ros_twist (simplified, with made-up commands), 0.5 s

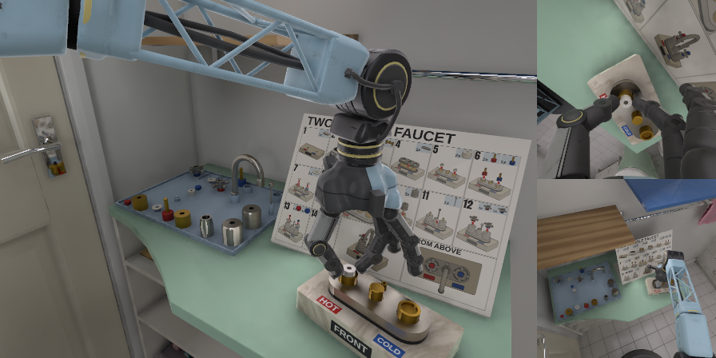R 663 -235 917, 2 -2 -100, 76 -65 2, 20, tips 0 -24 176, 30 95 176, 0 20 178, -30 95 176. Camera 249 -393 1250, 72 56 -40, 61 -79 -1

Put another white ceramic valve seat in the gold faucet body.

twist: {linear: {x: 0.000, y: 0.000, z: 0.002}, angular: {x: 0.00, y: 0.00, z: 0.00}}
gripper: {position: 0.033}
thumb: {thumb_x: 0.000, thumb_y: -0.004, thumb_z: 0.000}
index: {index_x: 0.000, index_y: 0.045, index_z: -0.030}
middle: {middle_x: 0.000, middle_y: 0.006, middle_z: 0.000}
ring: {ring_x: 0.000, ring_y: 0.047, ring_z: -0.032}
